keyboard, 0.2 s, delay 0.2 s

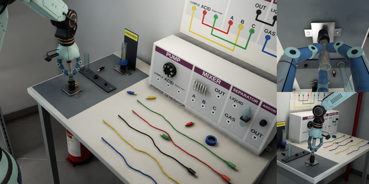R -230 685 985, 2 100 5, -25 -4 97, 11, tips 0 -10 146, 12 8 145, -14 8 146. Base. Camera 1641, 5 61 79, 100 -8 0

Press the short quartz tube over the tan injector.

> r4 x4 thumb 1 2 -2 index 1 -3 0 middle -2 -1 2
